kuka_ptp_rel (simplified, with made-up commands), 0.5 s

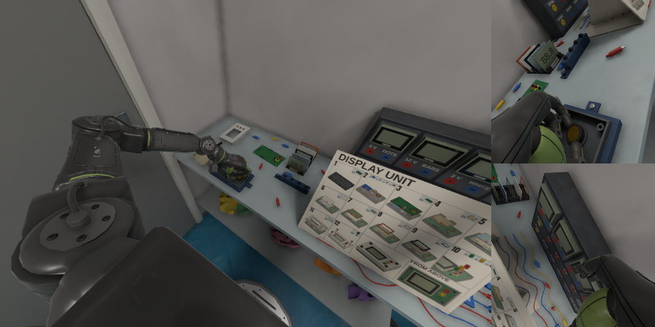R joints 106 34 -76 42 87 -98 -15, 597 -334 370, -30 -14 -94, 86 39 -33, 96, tips 15 -12 123, 21 106 124, 4 106 125, -13 107 122, -28 104 102. L joints 74 70 -106 93 123 -26 -50, 456 317 10, -1 -12 -99, -71 70 -8, 12, tips 17 -28 107, 18 -65 108, 6 -45 64, -10 -42 58, -22 -41 53. Torso joints 431. Base. Head 33 47. Camera 90 44 600, 57 37 -73, 55 -84 0

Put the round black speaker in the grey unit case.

R: PTP_REL {A1 -0.01, A2 -0.20, A3 -0.03, A4 -0.36, A5 -0.03, A6 0.04, A7 -0.17}
L: PTP_REL {A1 -0.37, A2 -0.26, A3 0.61, A4 -0.89, A5 0.89, A6 -0.63, A7 -0.88}
L: GRIP(0.0)
L: SET_index({index_x -0.3, index_y -1.0, index_z 0.4})
